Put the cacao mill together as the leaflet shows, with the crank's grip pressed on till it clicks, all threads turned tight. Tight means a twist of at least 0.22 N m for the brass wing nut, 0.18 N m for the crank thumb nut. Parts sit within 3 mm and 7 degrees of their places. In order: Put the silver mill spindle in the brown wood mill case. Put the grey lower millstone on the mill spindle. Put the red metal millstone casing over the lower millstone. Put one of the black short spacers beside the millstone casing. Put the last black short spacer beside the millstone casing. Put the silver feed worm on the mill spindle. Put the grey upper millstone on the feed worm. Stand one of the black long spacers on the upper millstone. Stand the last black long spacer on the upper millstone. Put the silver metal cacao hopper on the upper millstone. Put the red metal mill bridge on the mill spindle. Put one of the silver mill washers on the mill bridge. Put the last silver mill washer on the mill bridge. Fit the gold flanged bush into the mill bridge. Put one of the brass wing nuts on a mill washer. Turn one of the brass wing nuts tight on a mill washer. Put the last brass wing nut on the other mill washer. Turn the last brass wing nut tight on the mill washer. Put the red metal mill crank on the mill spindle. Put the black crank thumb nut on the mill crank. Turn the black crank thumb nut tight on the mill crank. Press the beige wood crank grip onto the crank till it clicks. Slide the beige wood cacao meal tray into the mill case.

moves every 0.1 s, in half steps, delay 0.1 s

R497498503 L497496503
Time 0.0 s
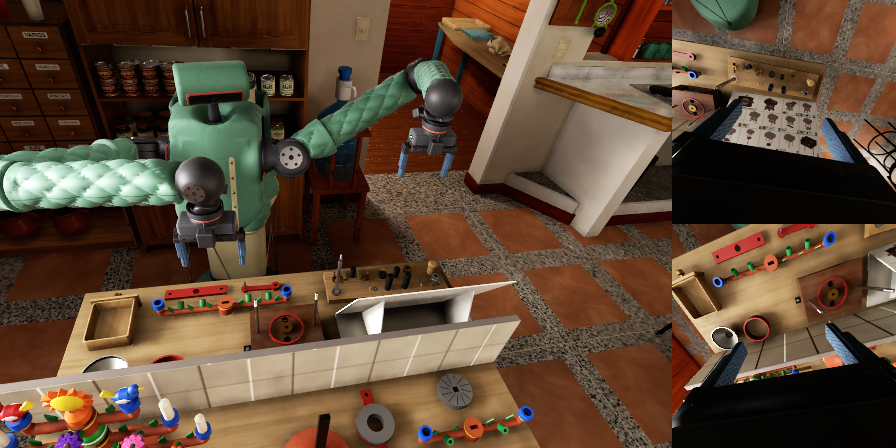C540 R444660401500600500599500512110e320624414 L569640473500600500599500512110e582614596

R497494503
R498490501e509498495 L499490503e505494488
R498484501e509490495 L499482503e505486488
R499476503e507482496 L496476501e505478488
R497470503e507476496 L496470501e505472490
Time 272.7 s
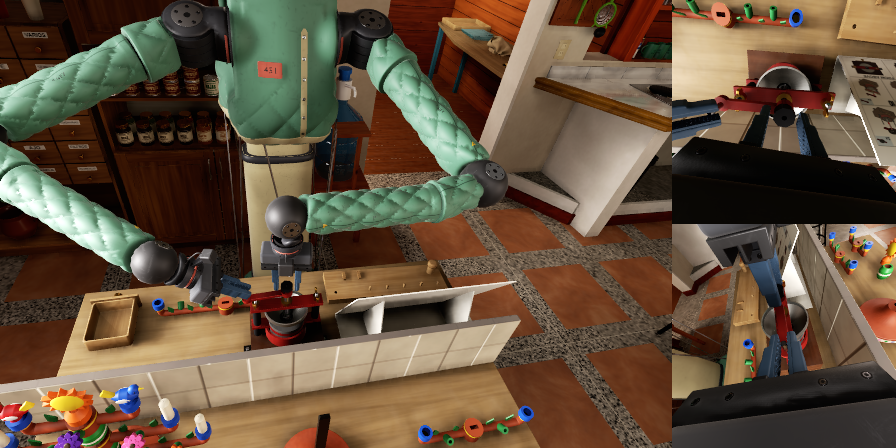C540 R462681399580557516520500402011e310614447 L483681404500600500597500524038e599630454

L503498503500392500500
L501498504500430500500
hold
hold
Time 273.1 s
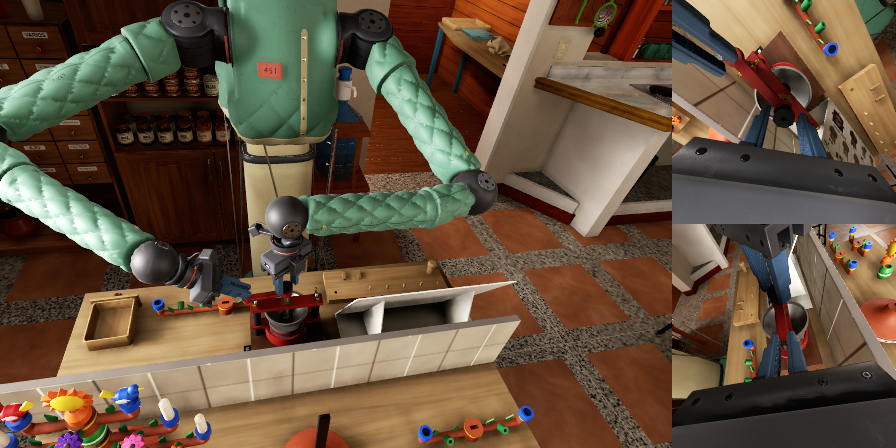C540 R462681399580557516520500402011e310614447 L483681404500600500565500576038e598636456

L501498502500500500479
hold
hold
hold
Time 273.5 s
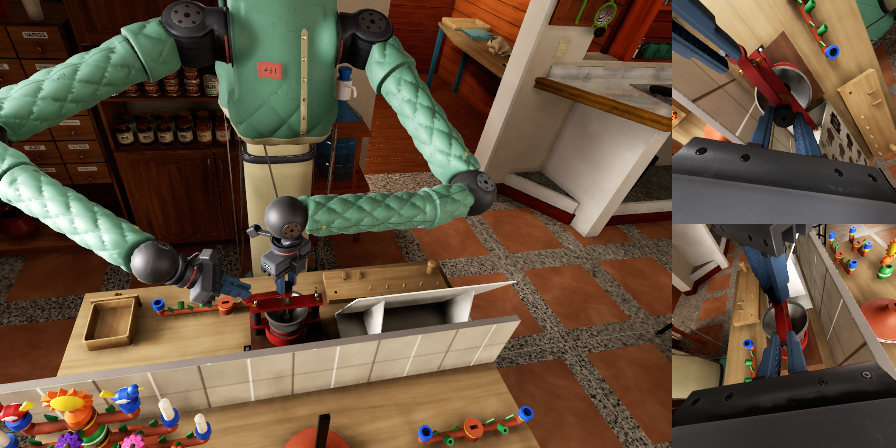C540 R462681399580557516520500402011e310614447 L483681404500600501565499576027e598636456

hold
hold
L503496503498546501500e503476489
L503496503498592501500
L503496501500612500500
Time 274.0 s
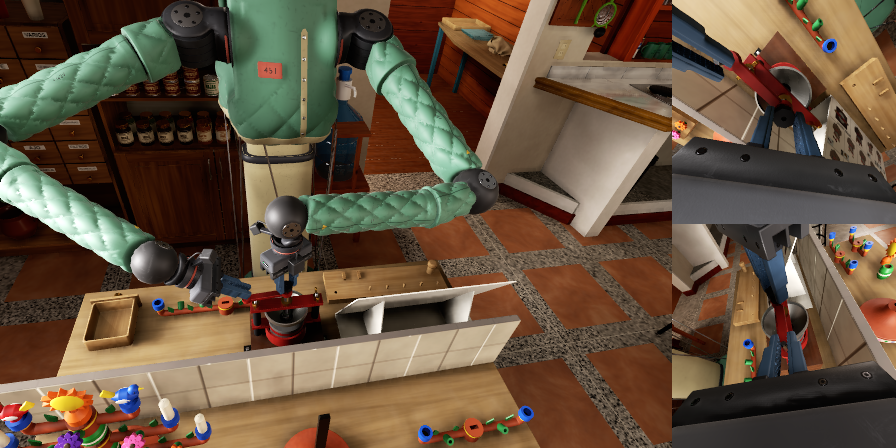C540 R462681399580557516520500402011e310614447 L484681404500600500585500552027e599632454

L501496502500612500500e502456479
L501496502500614500500
L501496502500614500500
L501496502500616500500
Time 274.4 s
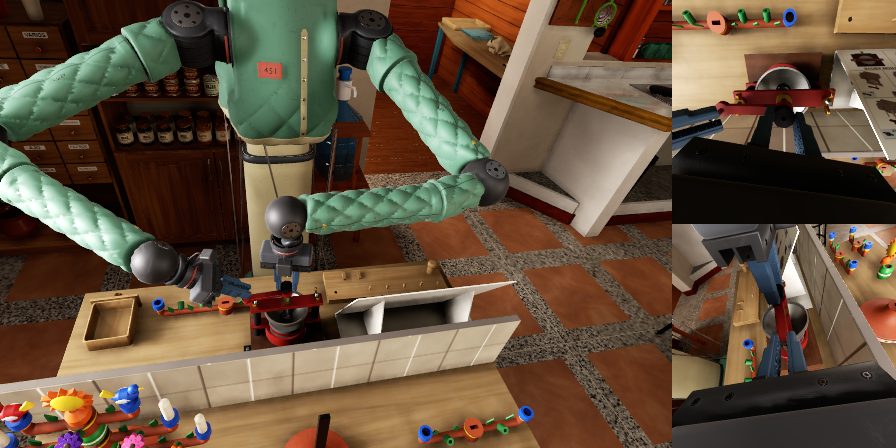C540 R462681399580557516520500402011e310614447 L483681404500600500597500474027e600623451

L501498504500616500500e499460484
L503498503500614500500
L503496503500614500500
L501496502500616500500
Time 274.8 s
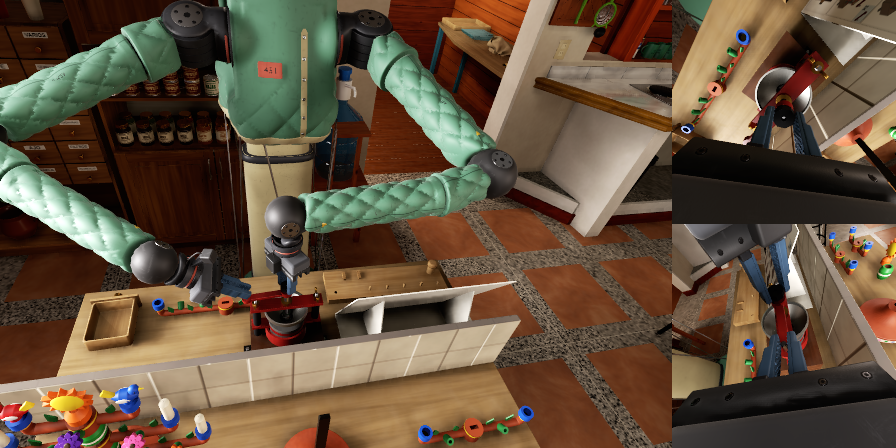C540 R462681399580557516520500402011e310614447 L484681404500600500548500412027e601615449

L501496502500616500500e493468485
L501498502500616500500
L501498504500616500500e493466485
L501498504500616500500
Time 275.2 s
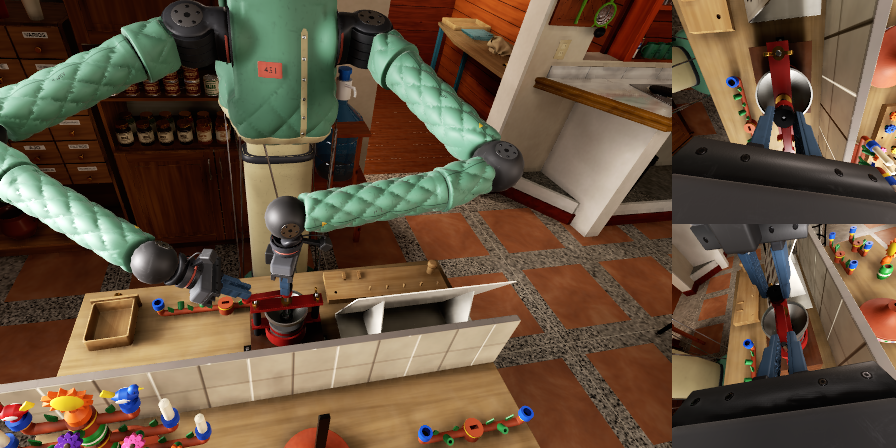C540 R462681399580557516520500402011e310614447 L483681404500600500467500406027e601608446

L501496504500614500500
L503498501500614500500e492470488
L503498503500616500500
L503496503500614500500
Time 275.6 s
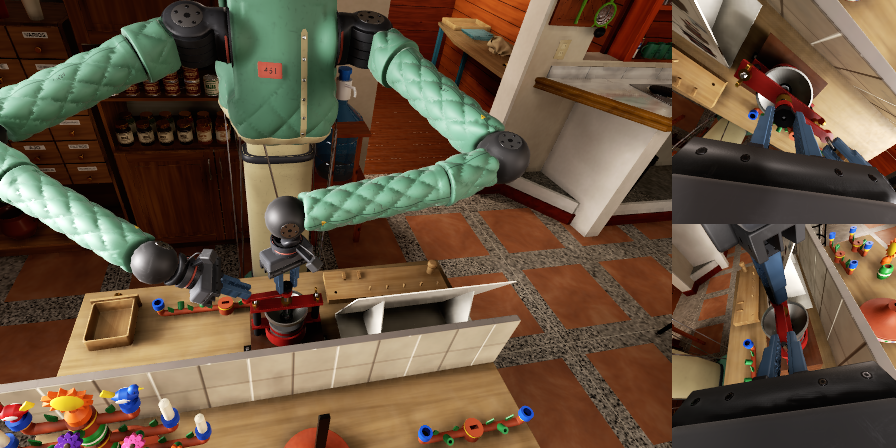C540 R462681399580557516520500402011e310614447 L484681404500600500409500459027e601601444

L501496504500616500500
L501496502500614500500
L501496502500616500500e490472488
L503496503500616500500
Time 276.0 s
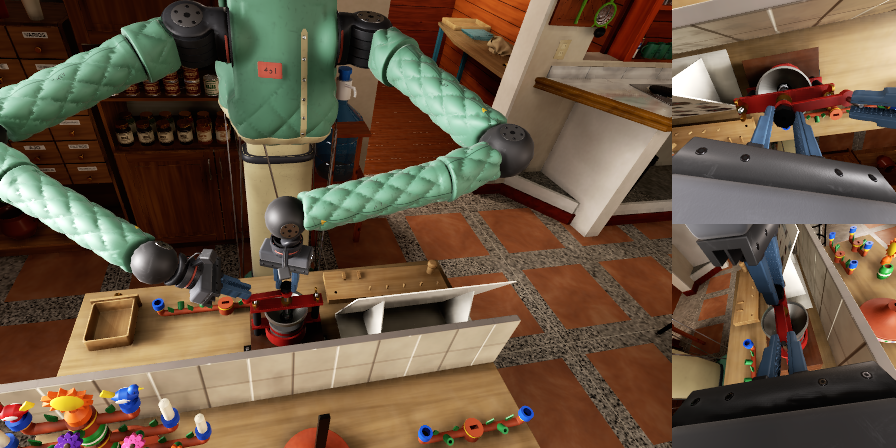C540 R462681399580557516520500402011e310614447 L483681404500600500408500539027e600596443

L503496503500608500510
L501496504500568500500
L501496504500526500500
hold
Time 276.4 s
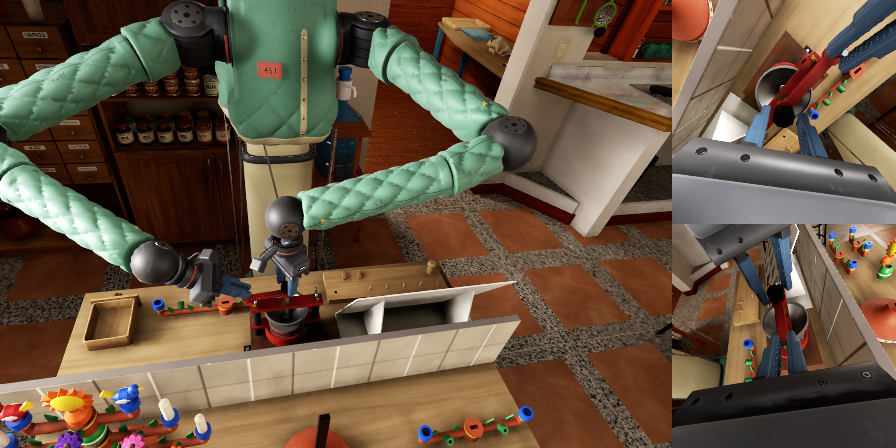C540 R462681399580557516520500402011e310614447 L483681404500600500439500579037e599593442

L503498501500492500500
L503498501500456500500
L501498502500416500500e498518501
L501498504500394500500
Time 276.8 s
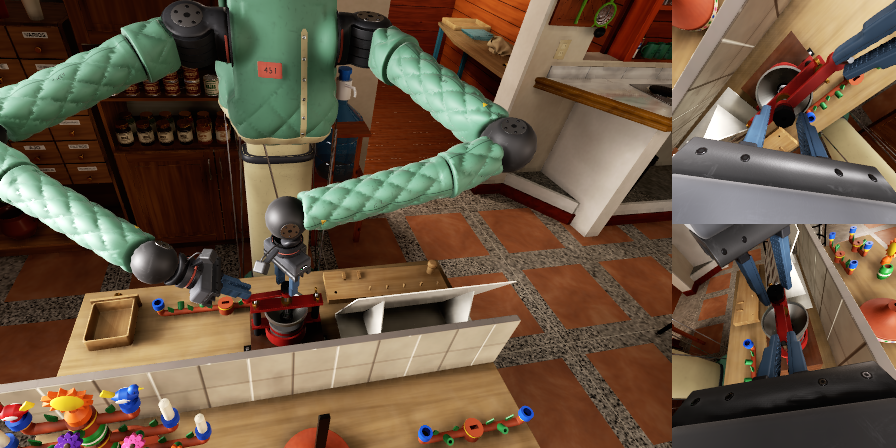C540 R462681399580557516520500402011e310614447 L484681404500600501419500558037e600595443

L501496504500390500500
L501498504500392500500
L503498501499390498500
L503498501499388498500e494528502
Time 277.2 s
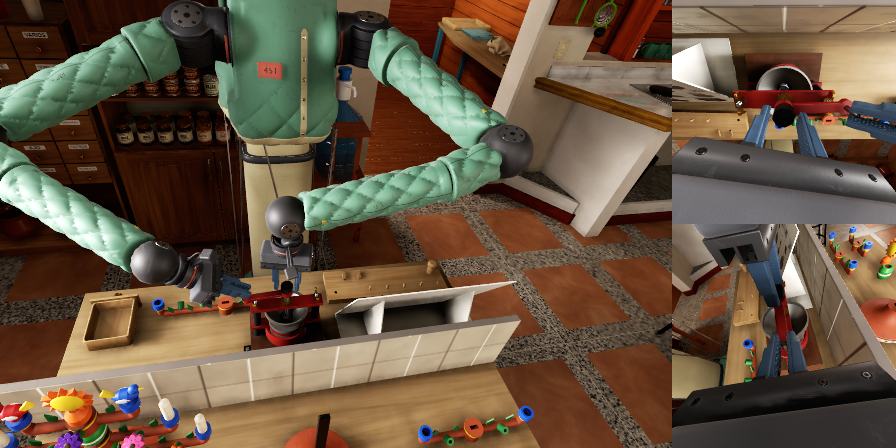C540 R462681399580557516520500402011e310614447 L484681404500600501401500483037e601600444

L501498502498390501500
L501496504498392501500
L502498506500390500500
L501496502500390500500e492528502
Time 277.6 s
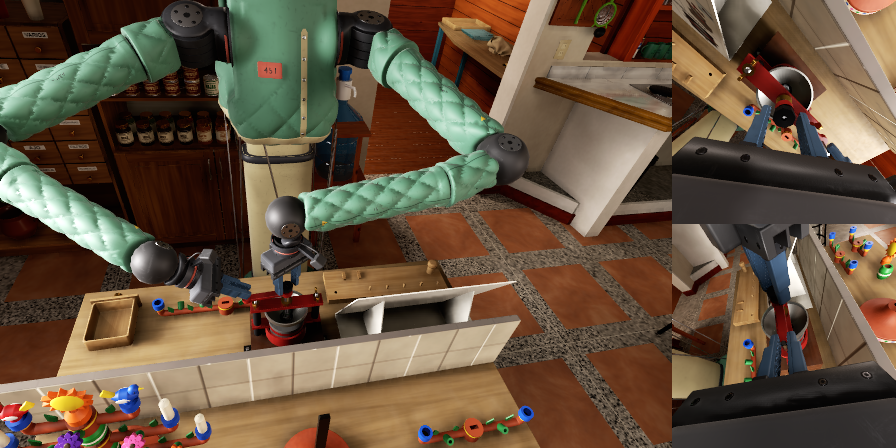C540 R462681399580557516520500402011e310614447 L484681404500600500442500419037e601606446

L501500502500388500500
L501498502500388500500
L501498504500390500500
L501496504500388500500e494534506
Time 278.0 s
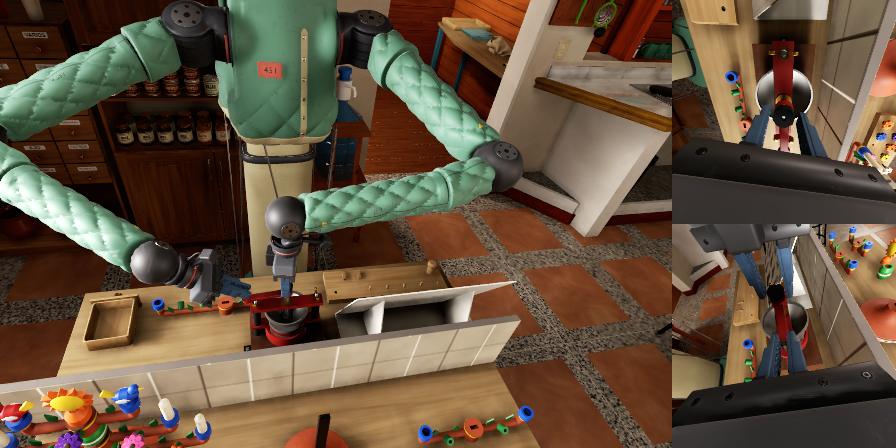C540 R462681399580557516520500402011e310614447 L483681404500600500517500401037e601613448

L501498504500390500500
L501498502500392500500
L501498504500390500500
L503498501500390500500e490538509
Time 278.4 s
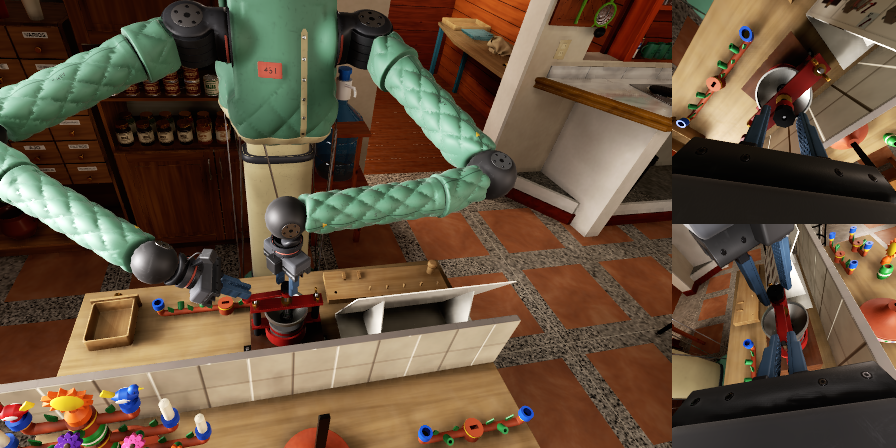C540 R462681399580557516520500402011e310614447 L483681404500600500582500443037e601620450

L503498503500390500500
L501496502498390501500
L501498504500392500500e486540509
L501498502500392500500
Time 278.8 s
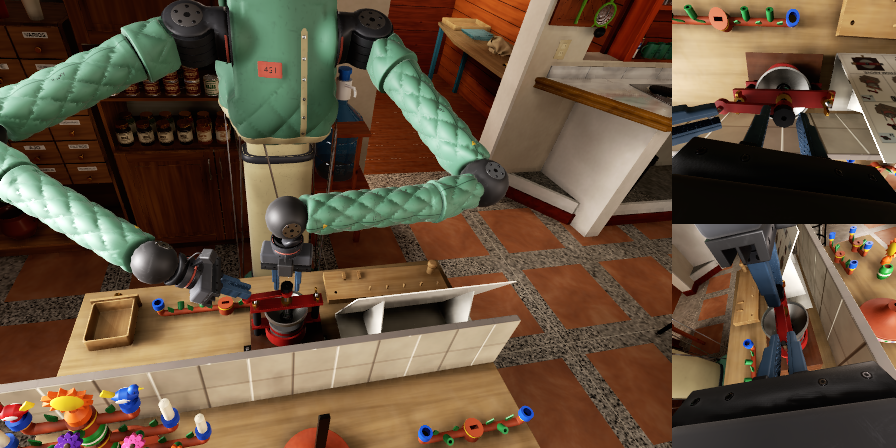C540 R462681399580557516520500402011e310614447 L483681404500600500598500518037e600628453

L501498502500390500500
L501498504500388500500e483544512
L503496503499390498500
L503498503499392498500
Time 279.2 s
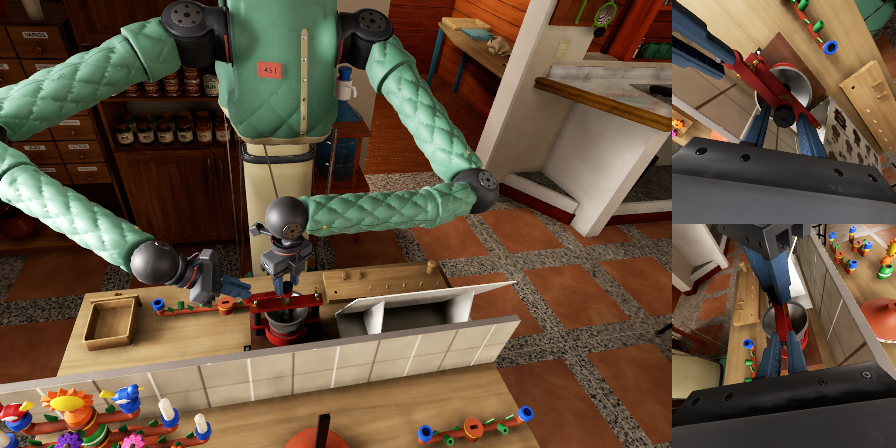C540 R462681399580557516520500402011e310614447 L484681404500600501557499582037e598636456

L501498504498398501500
L501498504498432501500e486528509
hold
hold
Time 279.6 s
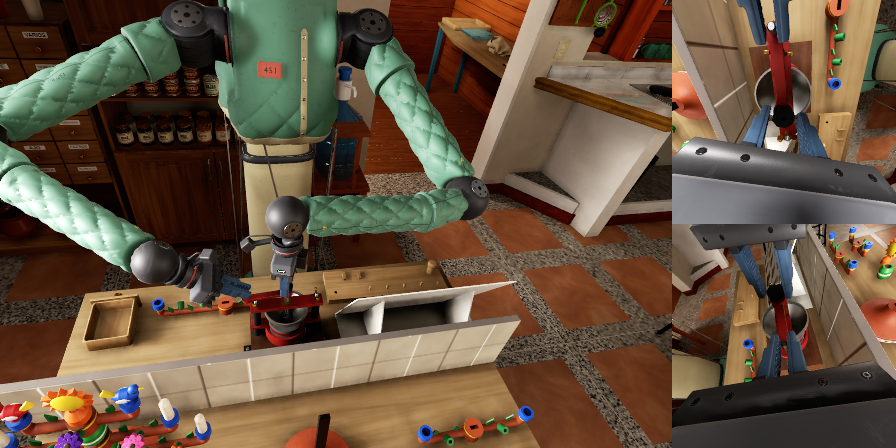C540 R462681399580557516520500402011e310614447 L483681404500600500511500599037e596642459

L503498501500500500480
hold
hold
hold
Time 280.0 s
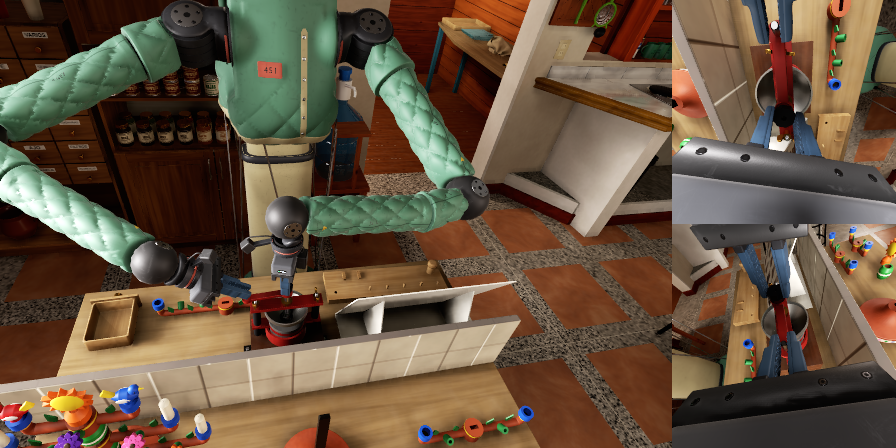C540 R462681399580557516520500402011e310614447 L484681404500600500511500599027e596642459

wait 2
L501498502500544500500
L501498502500588500500
L501498504500610500500e509452476
L501498504500610500500
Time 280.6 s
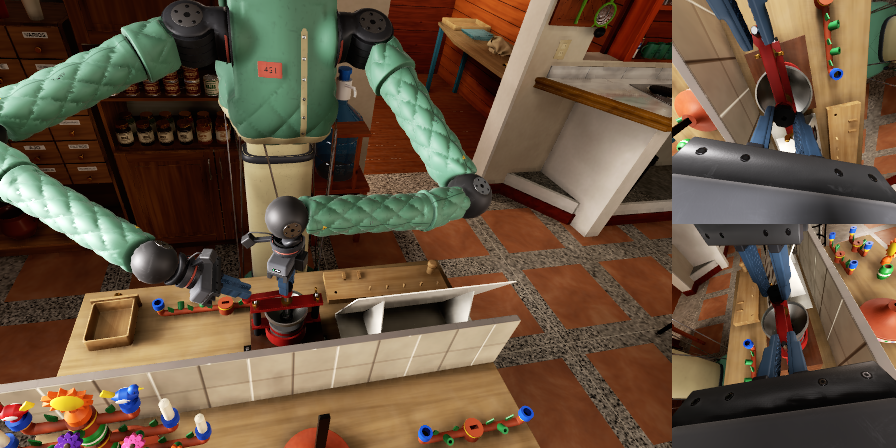C540 R462681399580557516520500402011e310614447 L483681404500600500548500588027e598637456

L501498502500610500500
L501498502500610500500e502458480
L501498504500610500500
L501498504500610500500
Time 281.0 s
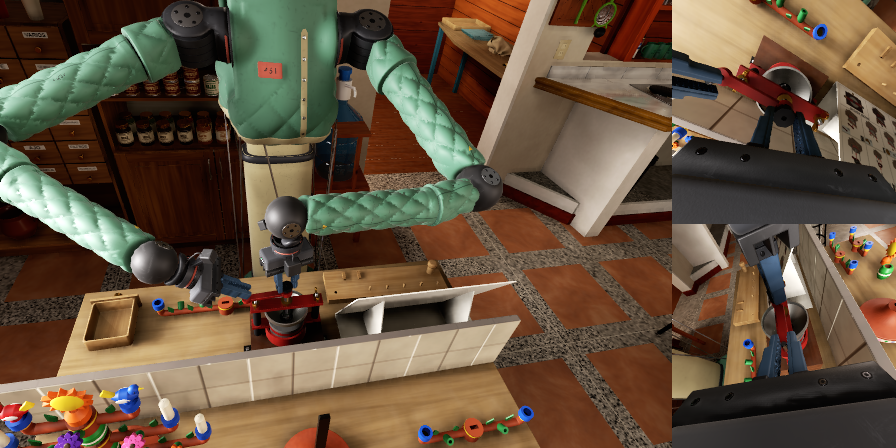C540 R462681399580557516520500402011e310614447 L483681404500600500596500528027e600627453

L501498504500612500500e501462483
L501498502500608500500
L501498502500610500500
L501498502500610500500e497466484
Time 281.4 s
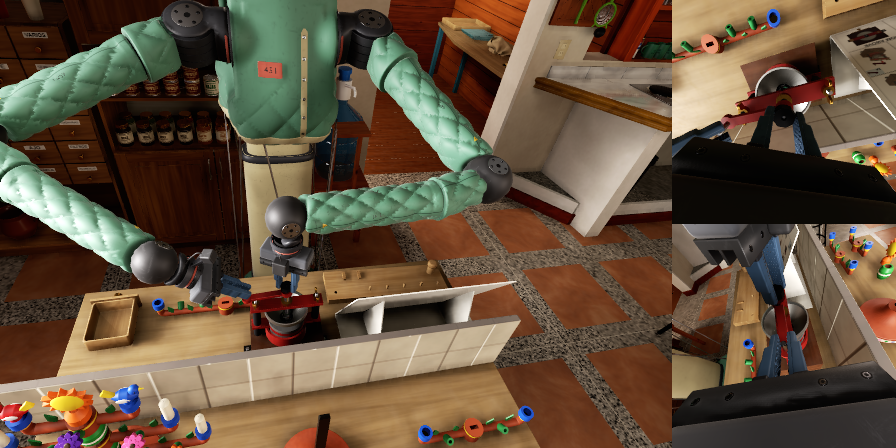C540 R462681399580557516520500402011e310614447 L483681404500600500588500452027e601620450

L501498504500610500500
L501498504500612500500
L501498504498610501500e496468487
L503498501500610500500
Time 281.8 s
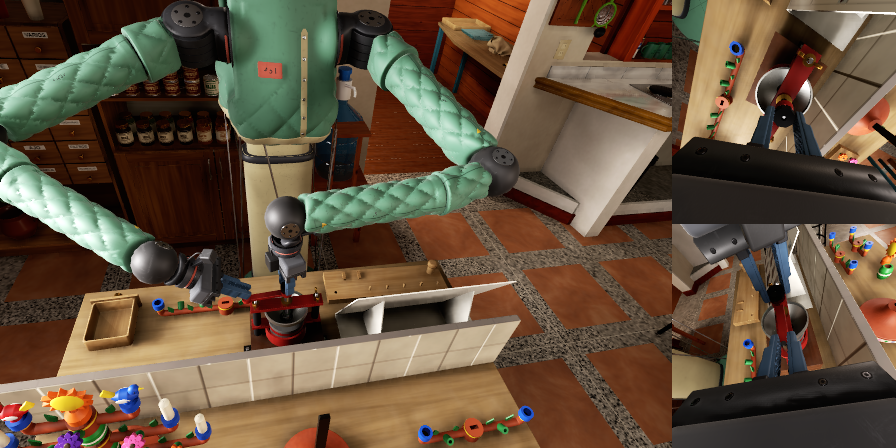C540 R462681399580557516520500402011e310614447 L483681404500600500529500404027e601612447

L503498501500612500500
L501498502500608500500
L501498504498610501500e492472488
L501498504500612500500
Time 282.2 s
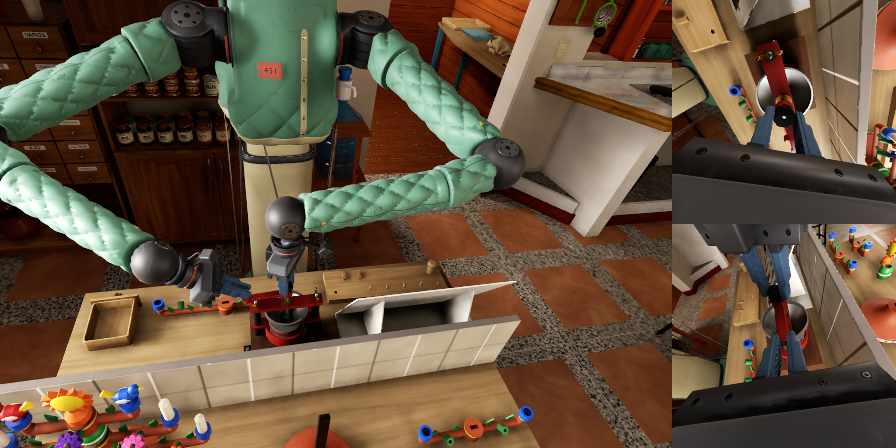C540 R462681399580557516520500402011e310614447 L483681404500600500453500412027e601606446

L503498501500610500500
L501498502500608500500
L503498501500610500500e493474490
L501498504498612501500
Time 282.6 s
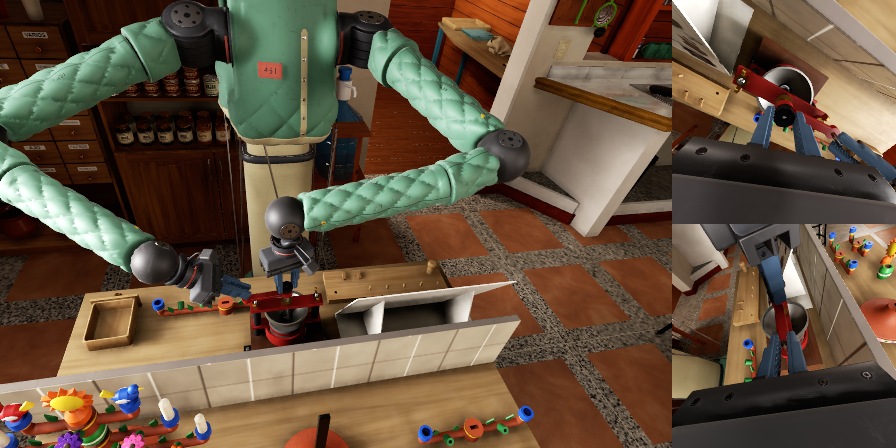C540 R462681399580557516520500402011e310614447 L483681404501600500404501472027e600600444

L503498503501610502500
L501498502500612500500
L501498502500610500500e491480490
L501498504500602500510
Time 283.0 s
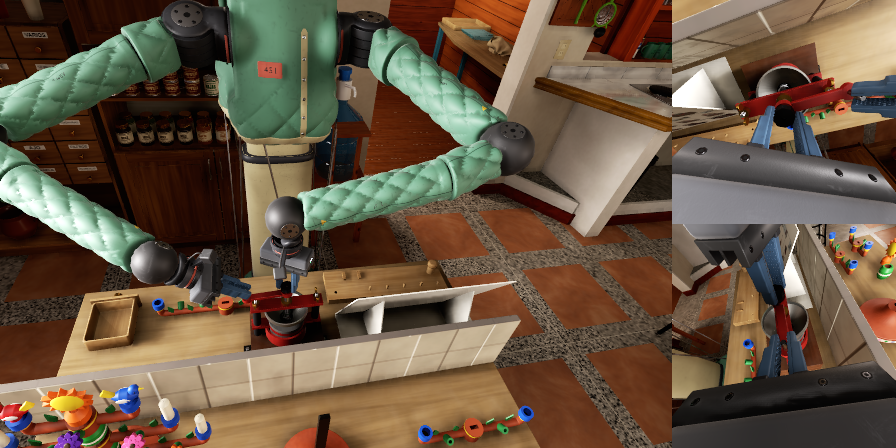C540 R462681399580557516520500402011e310614447 L483681404501600500412500548027e599595442

L501498504501566502500
L501498502500528500500
L503496501
L503496503498492501500
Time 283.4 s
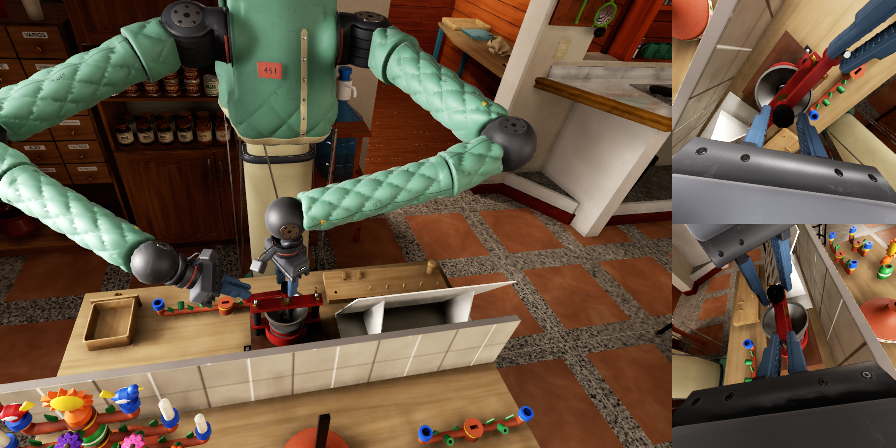C540 R462681399580557516520500402011e310614447 L483681404500600500438500578037e599593442

L501496504498454501500e496514499
L501498504500414500500
L501498502500394500500e496526501
L503498501500392500500
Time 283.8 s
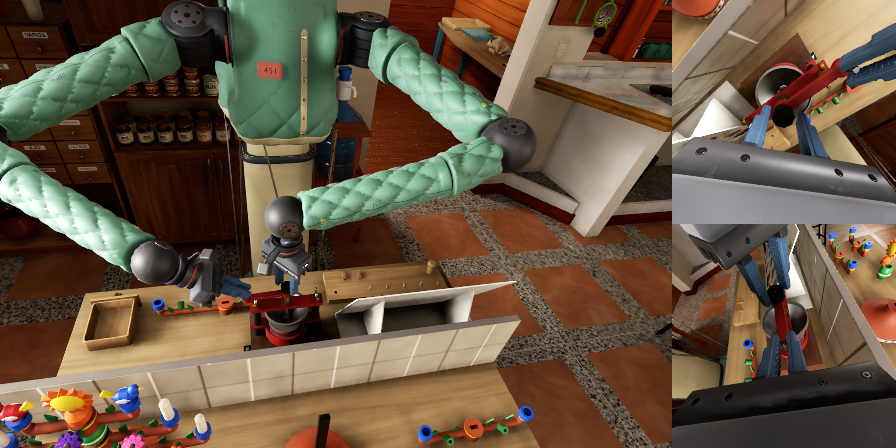C540 R462681399580557516520500402011e310614447 L483681404500600500412500547037e600596443

L501498502500392500500
L501498504500390500500e497528503
L501496504498386501500
L503496503498386501500
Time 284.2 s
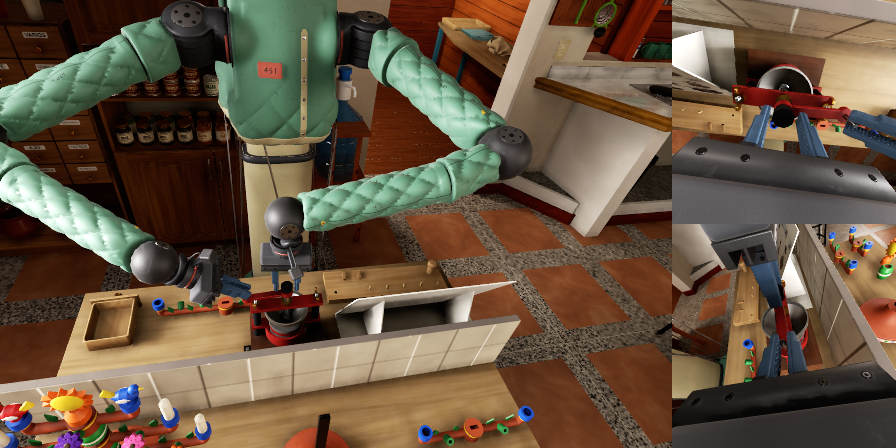C540 R462681399580557516520500402011e310614447 L483681404500600500404500471037e601601444

L503498503500388500500
L501498504500390500500e493536504
L501498502500392500500
L501498502500390500500e493532504
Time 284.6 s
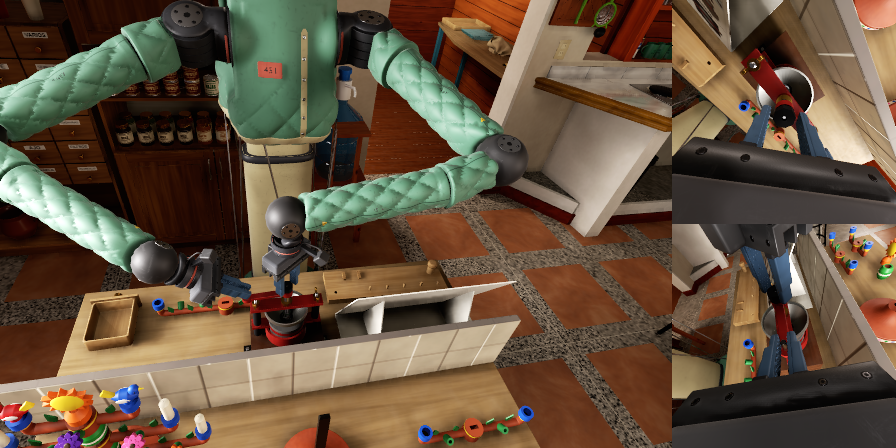C540 R462681399580557516520500402011e310614447 L484681404500600500455500411037e601608446

L501498502500390500500
L501498504500390500500
L501498504500388500500e494536506
L501496504500388500500
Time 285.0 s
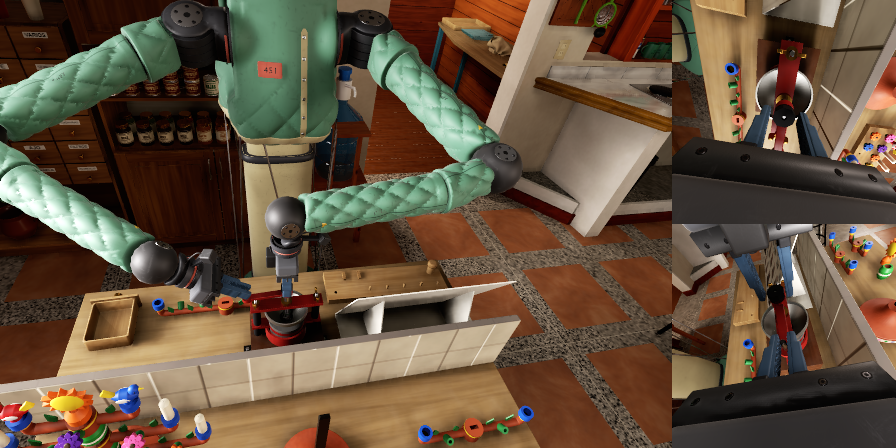C540 R462681399580557516520500402011e310614447 L484681404500600500532500405037e601614448

L501496502500390500500
L501498502500390500500e490540509
L501500502500388500500
L501498504500390500500
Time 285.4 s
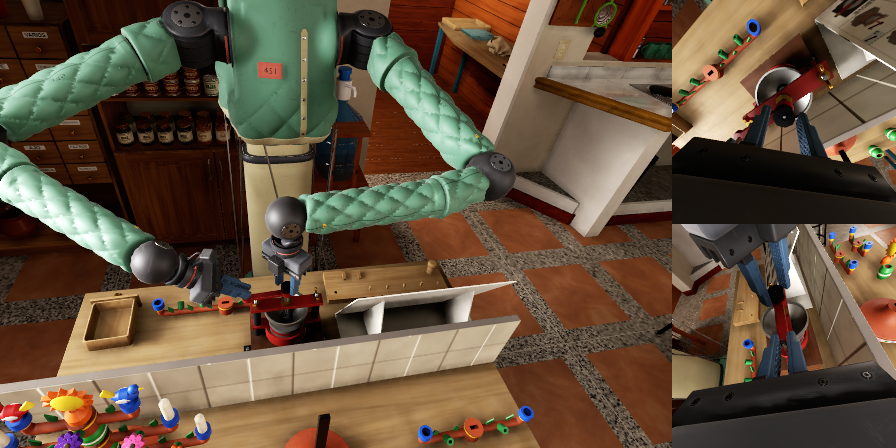C540 R462681399580557516520500402011e310614447 L483681404500600500590500456037e601622451

L501498504500388500500e490538509
L503496503499390498500
L503496501497390499500
L501500504500390500500
